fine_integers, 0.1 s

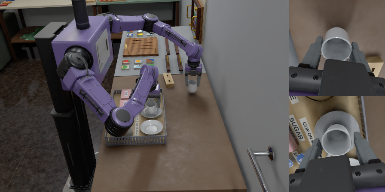R 349 -22 92, -1 19 -98, 100 3 0, 68. L 562 232 70, 0 0 -100, -100 -1 0, 57. Base. Camera 512 -1193 937, -14 82 -56, 99 13 -5
34940,-2191,9234,-20845,-21510,-1994,6822,56247,23203,6977,22281,-22116,0,5714,0,0,0

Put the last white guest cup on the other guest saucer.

34958,-2686,12004,-20874,-21542,-1987,6822,54482,19902,9869,23924,-20324,-11,5075,-1,0,5
